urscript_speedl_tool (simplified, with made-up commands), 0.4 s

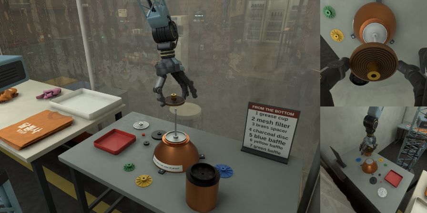R 45 380 904, 11 98 -15, 85 -1 53, 87, tips 0 -56 176, 30 94 176, 0 54 178, -30 94 176. Camera 693, -1 42 91, 100 3 0

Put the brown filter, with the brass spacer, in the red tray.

speedl(in_tool([0.143, -0.084, 0.052, -0.11, 0.01, -0.50]), a=5)
rq_move(135)
set_thumb([0.000, 0.000, 0.000])
set_index([0.000, 0.000, 0.000])
set_middle([0.000, 0.000, 0.000])
set_ring([0.000, 0.000, 0.000])
